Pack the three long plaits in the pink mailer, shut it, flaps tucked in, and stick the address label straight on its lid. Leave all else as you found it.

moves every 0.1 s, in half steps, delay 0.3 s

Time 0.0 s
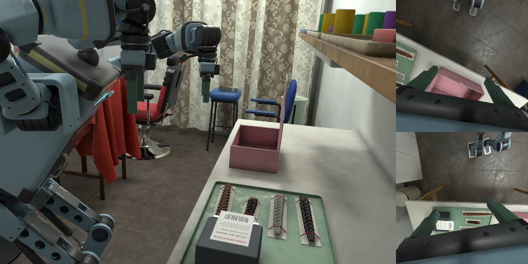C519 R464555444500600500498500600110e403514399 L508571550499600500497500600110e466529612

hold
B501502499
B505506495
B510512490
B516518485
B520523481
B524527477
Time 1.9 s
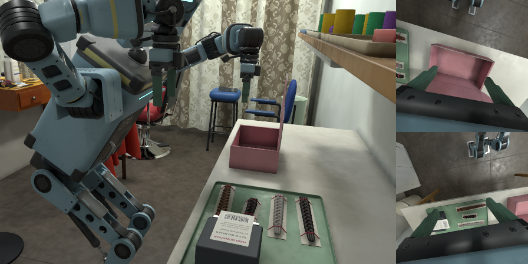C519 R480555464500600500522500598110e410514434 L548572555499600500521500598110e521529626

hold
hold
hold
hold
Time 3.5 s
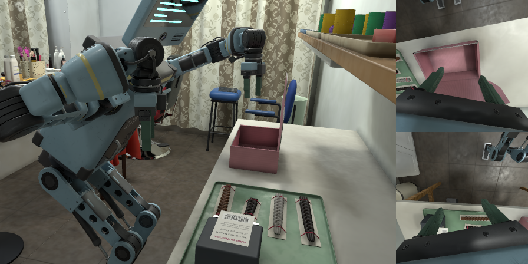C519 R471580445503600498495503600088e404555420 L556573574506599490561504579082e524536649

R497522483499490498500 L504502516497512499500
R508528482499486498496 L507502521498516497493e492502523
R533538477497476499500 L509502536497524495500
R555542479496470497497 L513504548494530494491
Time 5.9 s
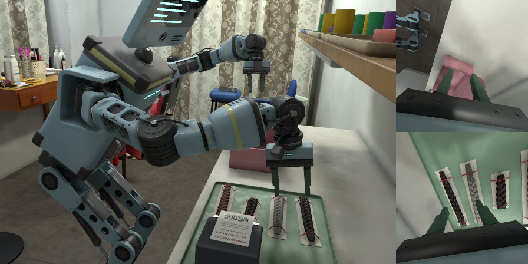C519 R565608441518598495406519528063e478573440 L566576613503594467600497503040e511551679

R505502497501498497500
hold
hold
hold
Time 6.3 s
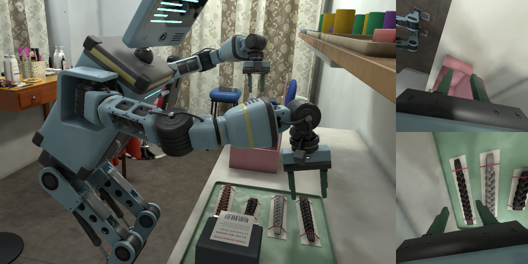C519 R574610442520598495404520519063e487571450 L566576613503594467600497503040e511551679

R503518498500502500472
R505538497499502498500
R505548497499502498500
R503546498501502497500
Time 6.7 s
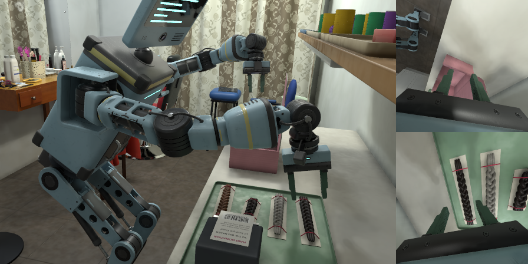C519 R574611442521598496404521519063e487571450 L566576613503594467600497503040e511551679

R503538501
R502532499
R502526499
R500526500
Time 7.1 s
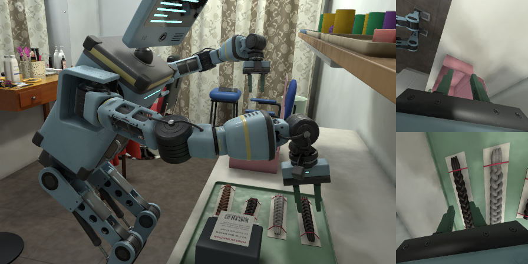C519 R575620441522597496405522521035e487575450 L566576613503594467600497503040e511551679

R498516501
hold
R500510500
hold
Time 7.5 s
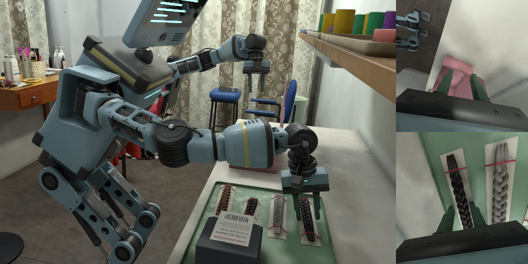C519 R575625441522597495405523521034e486578450 L566576613504594467600497503040e511551679

hold
R500510500500500500495
hold
R500508500500500500495
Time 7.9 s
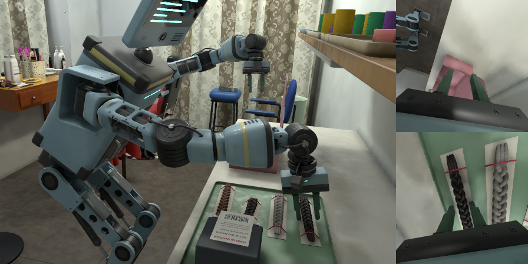C519 R575625441522597495405523521035e486578450 L566576613503594467600497503040e511551679

hold
R502508499500500500495
hold
R500510500500500500495
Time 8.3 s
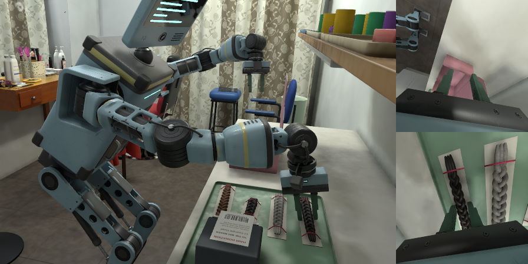C519 R575625441522597496405522521027e486579450 L566576613503594467600497503040e511551679

hold
R502504499500500500495
R502480499498500501504
R501452502
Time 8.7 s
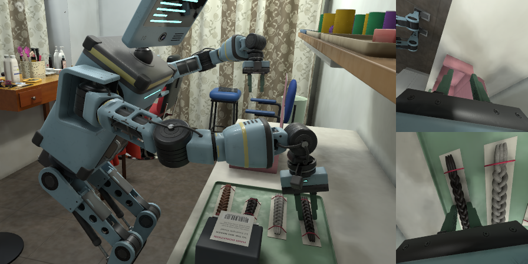C519 R574625441522597496405523521023e486579450 L566576613504594467600497503040e511551679

R487428514e491470484
R471426526500502500504e479474471 L498500501
R450442542e465490458
R434462558
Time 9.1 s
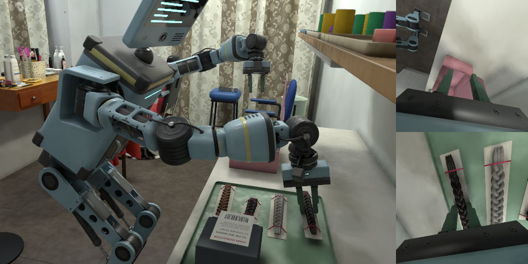C519 R575618442522597495405523521021e487576450 L566576613503594467600497503040e511551679

R425474567
R423476571
R425476574
R428476577
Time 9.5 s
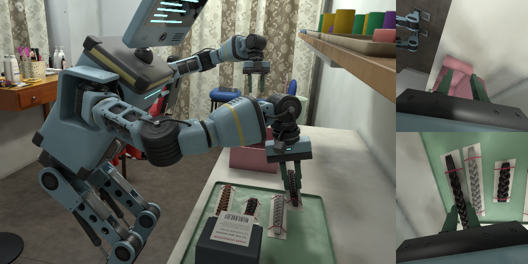C519 R563607452522597494405523521020e480574442 L566576613503594467600497503040e511551679

R443480587502500499500e494490494
R460484596501500497500e509478504
R481490602e527474519
R500494607501500497500e547472538
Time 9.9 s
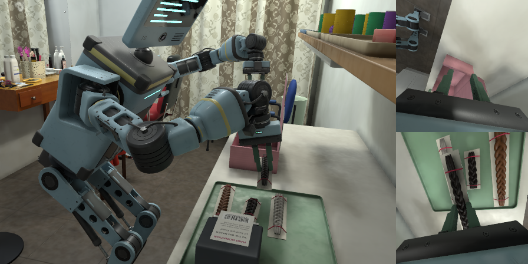C519 R546601470523597495405524521021e473575436 L566576613503594467600497503040e511551679

R515498609500500496500e557480553
R521500607499502494500
R525500605499502494500
R525500605499500494500
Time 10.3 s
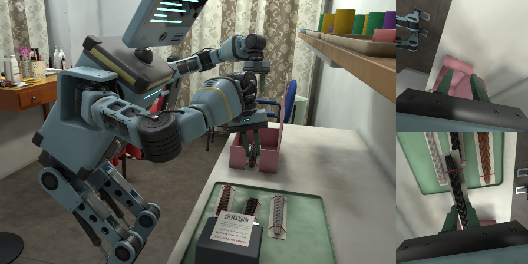C519 R545600493525597494406526521021e481570443 L566576613503594467600497503040e511551679

R525498605499500494500
R525500605499502494500
R526500604
R530502602500500496500e537486587
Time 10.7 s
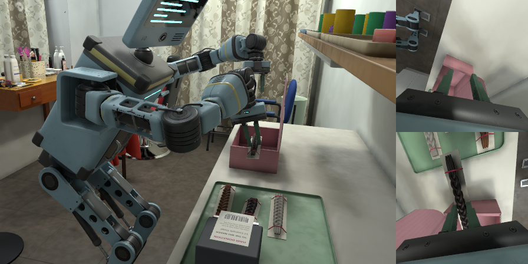C519 R550600513528596493407529522021e491570455 L566576613503594467600497503040e511551679

R534502602
R537502599
R532504583
R525504562
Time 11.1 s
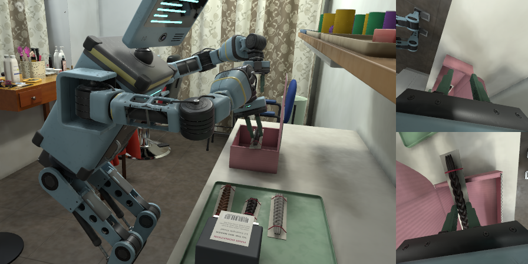C519 R556600535531595492408532523021e500568473 L566576613503594467600497503040e511551679

R516500532
hold
hold
R500500500
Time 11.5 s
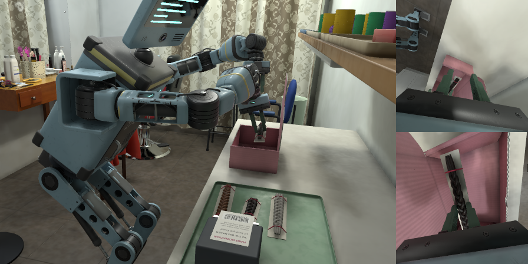C519 R562601551531595492408532522021e504566492 L566576613503594467600497503040e511551679

R500504500
R506524499
R514550497
R519566496
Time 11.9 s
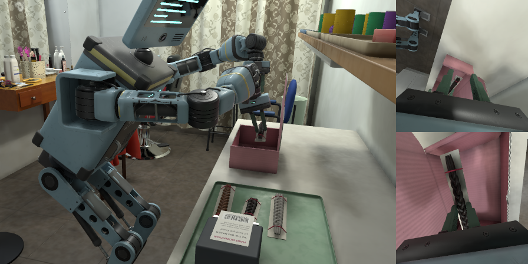C519 R563601552532595492408533522020e505566493 L566576613503594467600497503040e511551679

R519568496
R516560496e497526502
R516552496e497518504
R516546496
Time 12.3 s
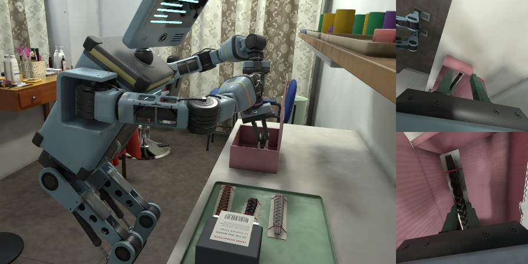C519 R566612551531595492408532522021e504571494 L566576613503594467600497503040e511551679

R514544497500500500512
R509524500
R502508499
hold
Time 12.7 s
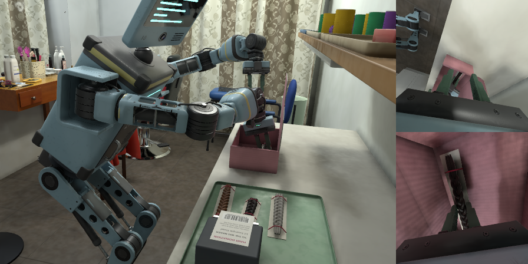C519 R569623550531595492408532522022e504576495 L566576613503594467600497503040e511551679

hold
hold
R490478503
R481452504
R475428505
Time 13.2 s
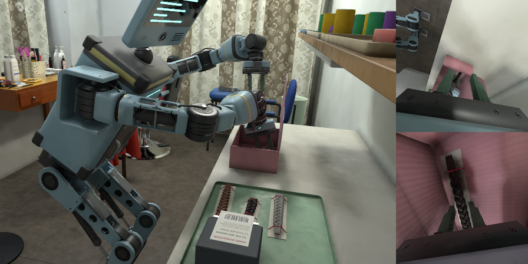C519 R570625550532595492408533523032e504577495 L566576613503594467600497503040e511551679

R471420505
R467416502
R466422492500500504504e499460482
R465446458502500512500e495474459
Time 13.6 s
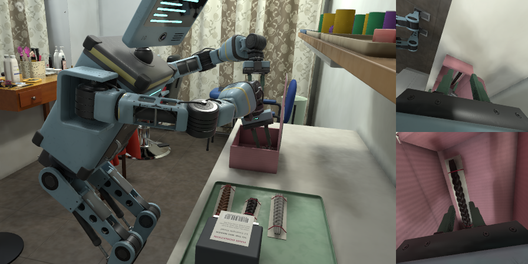C519 R566614551532595492408533522033e504574494 L566576613503594467600497503040e511551679

R463472422505500520504e487480427
R462492400506502524500e480474406
R465498396506502524503e472480405
R465504396505502525500e466482411
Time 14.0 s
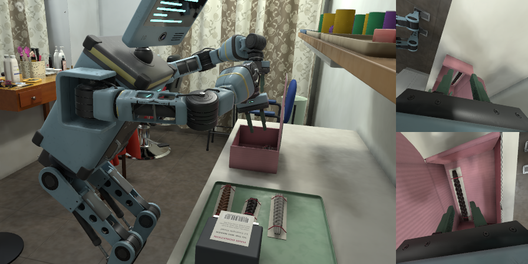C519 R558600546526596494407527523040e504566489 L566576613503594467600497503040e511551679

R466504395505500525500e467488420
R470508393505500520500e464496424
R474508393503502514500e458492425
R479506393502502508500e453486428
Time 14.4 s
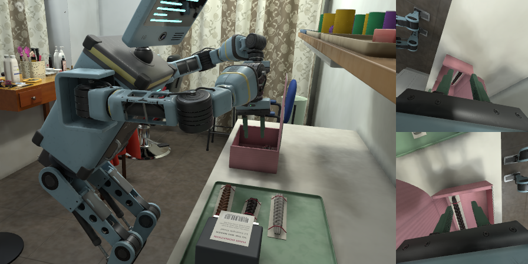C519 R550599523510600498404510525044e499562469 L566576613504594467600497503040e511551679

R482512393500500504503e450502432
R486514393e452510440
R489514394e450510443
R498514394500500500500e456508454
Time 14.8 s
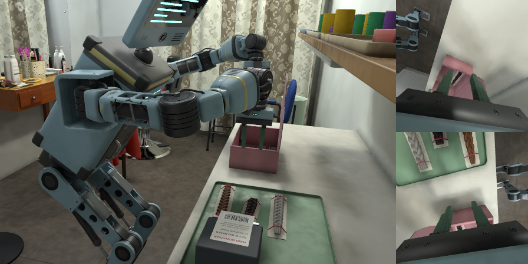C519 R545601500500600500403500525044e489560453 L566576613504594467600497503040e511551679

R507520393500500500507e464510465
R522520396e477508479
R533524399500500500505e493506492
R542526403
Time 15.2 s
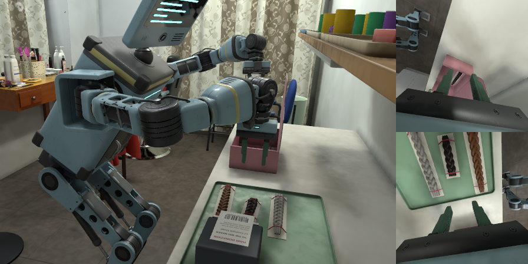C519 R544604477500600500403500525053e479562440 L566576613503594467600497503040e511551679

R546524410500500500503
R541520426
R533516445
R518510471
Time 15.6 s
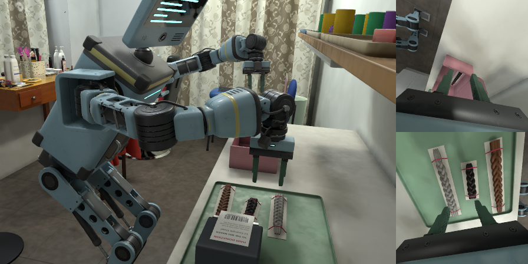C519 R551609456500600501403500525061e476564438 L566576613503594467600497503040e511551679

hold
hold
hold
R502518499500502500473
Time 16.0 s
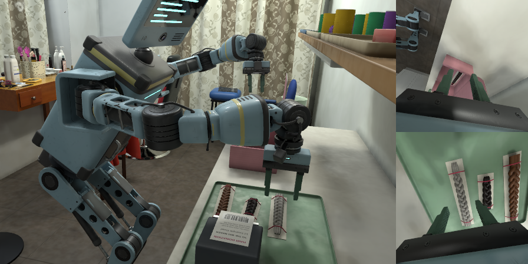C519 R557612446500600501403500525062e480565442 L566576613503594467600497503040e511551679

R502534499
R500544500500502500500
R500540500
R498536501500502500500
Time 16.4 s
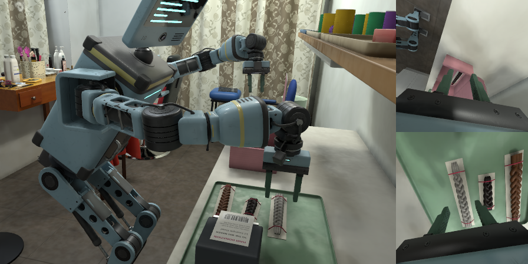C519 R557615446500600500403500526052e480565442 L566576613503594467600497503040e511551679

R500530500
R500526500
R500524500
R500514500
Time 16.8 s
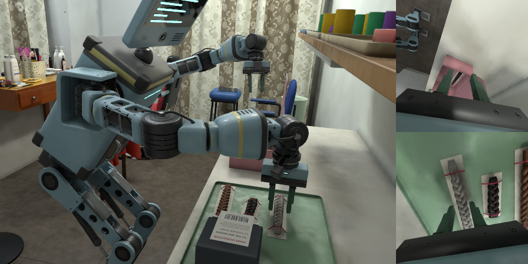C519 R556623446500600500404500527035e480570441 L566576613503594467600497503040e511551679

hold
R500508500
Re500494500
hold
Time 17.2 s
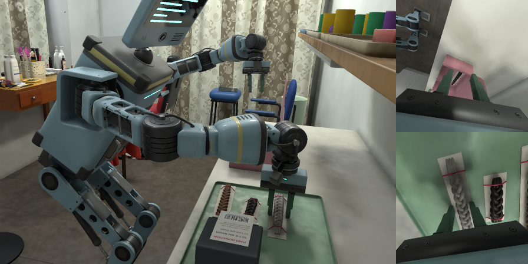C519 R556626446500600500404500527034e480572441 L565576613504594467600497503040e511551679

hold
R500508500500500500495
hold
R500508500500500500495
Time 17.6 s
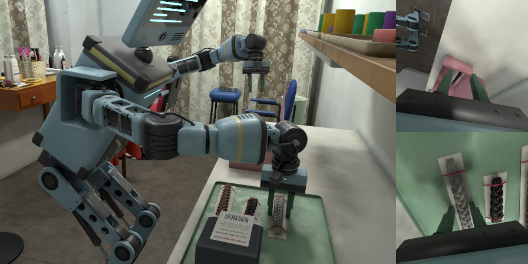C519 R556626446500600500404500527034e480571441 L565576613504594467600497503040e511551679

hold
R500508500500500500495
hold
R500508500498500501495
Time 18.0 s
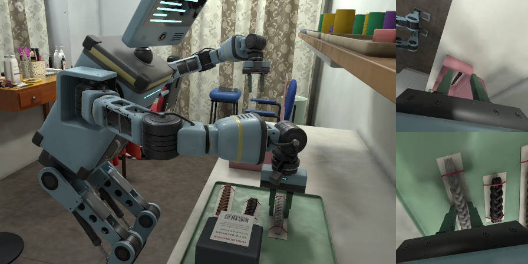C519 R556626446500600500404500527027e480571441 L565576613503594467600497503040e511551679

hold
R500508500500500500495
hold
R500502500500500500504
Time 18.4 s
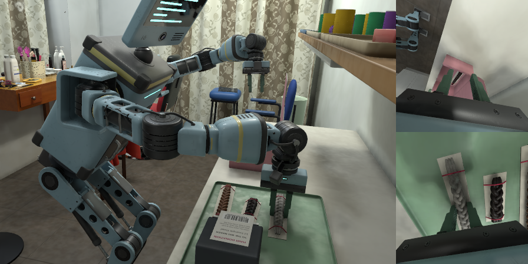C519 R556626446500600500404500527024e480571441 L566576613503594467600497503040e511551679

R500480500
R498450501
R492426514
R483422530
R468434554500500500504
R457448575
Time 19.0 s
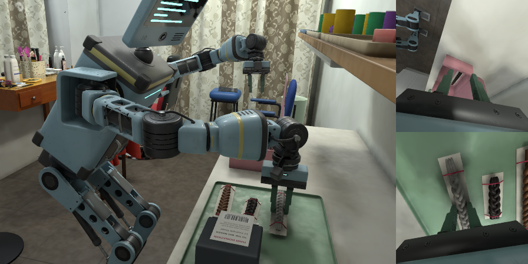C519 R557621446500600500404500527023e480569441 L566576613503594467600497503040e511551679

R454460585e483482486
R457464591
R470472597
R484478603501498502504
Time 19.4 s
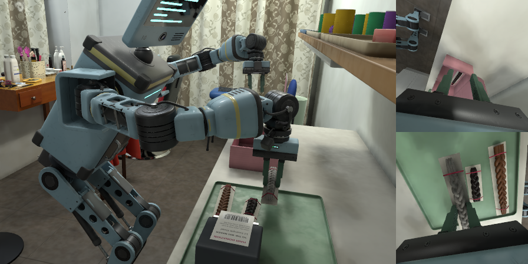C519 R550607456501600499404501527021e476564438 L566576613503594467600497503040e511551679

R500488607
R512494608e550488552
R520500606
R523500606500498500500
